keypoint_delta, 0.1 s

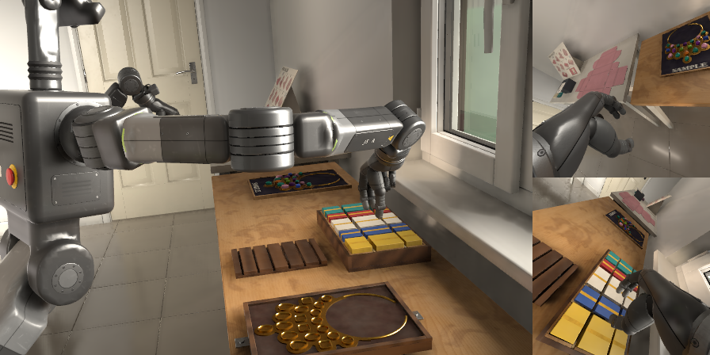R 199 371 996, 0 100 1, -13 -1 99, 41, tips 15 19 124, 24 75 125, 7 75 125, -10 42 58, -22 41 52. L -337 294 1581, 0 100 0, -72 0 -70, 47, tips 15 -16 125, 24 -78 125, 6 -78 126, -10 -40 66, -22 -39 59. Base. Camera 466, -2 28 96, 100 8 0

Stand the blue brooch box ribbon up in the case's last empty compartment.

R467452495500500495499500504t500499500i500500500m500500500r500499506l501499505 L499500500501500500501500500t500500500i500500500r500500500l500500499 B500500500
